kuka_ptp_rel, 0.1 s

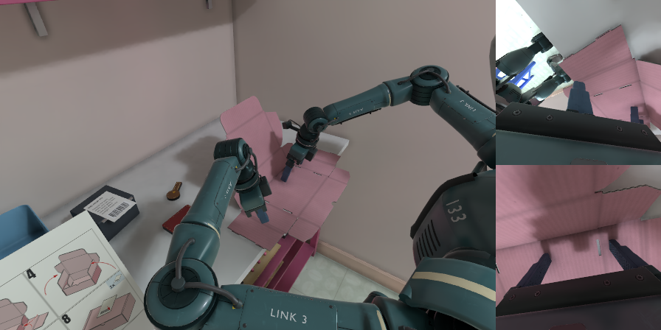R joints 108 29 -121 87 -83 57 -138, 570 -149 797, 27 6 -96, 23 -97 0, 110. L joints 90 39 -85 95 -71 89 -69, 446 122 851, -20 -26 -94, 82 -57 -1, 0. Torso joints 246. Base. Camera 115 467 1359, 60 -54 -58, -68 -73 -2

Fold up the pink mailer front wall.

R: GRIP(110.0)
L: PTP_REL {A1 0.90, A2 -3.54, A3 -1.26, A4 2.19, A5 -2.59, A6 0.32, A7 3.50}
